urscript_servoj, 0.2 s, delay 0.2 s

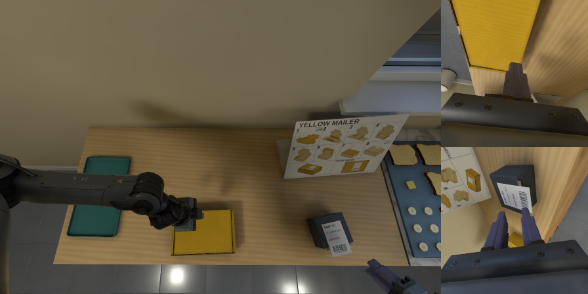R joints 9 91 -122 101 62 15 -16, 95 -491 1006, 62 34 -71, -72 -10 -68, 26. L joints 66 39 -112 125 -47 -32 71, 253 72 1015, 0 -31 -95, 100 2 0, 0. Torso joints 737. Base. Head 0 69. Camera 216 -1 1764, 36 0 -93, 0 -100 0
servoj([0.1643, 1.5826, -2.1363, 1.7614, 1.0736, 0.2666, -0.2720]) # right
rq_move(185) # right
servoj([1.1554, 0.6869, -1.9601, 2.1805, -0.8163, -0.5571, 1.2478]) # left
rq_move(255) # left
set_torso([0.737])
set_base([0.000, 0.000, 0.0000])
set_head([0.0012, 1.2002])

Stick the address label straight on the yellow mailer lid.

servoj([0.1644, 1.5851, -2.1358, 1.7592, 1.0733, 0.2689, -0.2690]) # right
servoj([1.1550, 0.6844, -1.9597, 2.1790, -0.8162, -0.5573, 1.2491]) # left
rq_move(254) # left
set_base([0.000, -0.015, 0.0001])
set_head([0.0037, 1.2000])
